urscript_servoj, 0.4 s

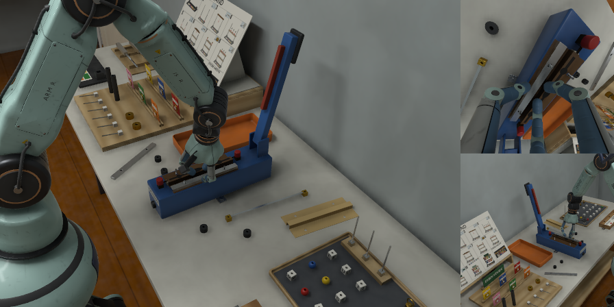R joints 6 19 123 31 35 -122, 381 33 106, 0 29 -96, 0 96 29, 27, tips 0 -21 147, 18 10 146, -18 11 146. Torso joints 268. Base. Camera 13 -769 863, 39 68 -62, 87 -49 0
servoj([0.0979, 0.3302, 2.1480, 0.5438, 0.6152, -2.1303])
rq_move(207)
set_thumb([0.000, -0.021, 0.147])
set_index([0.018, 0.010, 0.146])
set_middle([-0.018, 0.011, 0.146])
set_torso([0.268])
set_base([0.000, 0.000, 0.0000])

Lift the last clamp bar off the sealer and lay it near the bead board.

servoj([0.0808, 0.3480, 2.1483, 0.5459, 0.5900, -2.1212])
set_thumb([0.000, -0.022, 0.147])
set_middle([-0.018, 0.011, 0.147])
